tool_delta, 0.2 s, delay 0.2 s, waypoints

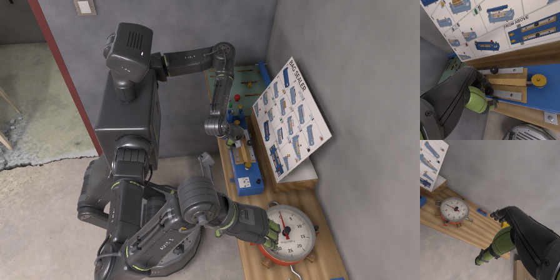R 96 665 260, 0 100 0, 100 0 5, 96, tips 15 -12 123, 21 106 124, 4 106 125, -13 107 122, -28 104 102. L 127 1011 769, 1 100 0, -73 1 -69, 19, tips 15 -26 125, 14 -76 127, 6 -44 74, -10 -40 66, -21 -39 59. Base. Camera 1095, 2 79 62, 100 -3 0

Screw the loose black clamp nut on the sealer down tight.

R497502502500500500500 L477475501500500502495t499501500i501508499m499500500r500500499l500500500 B500500500
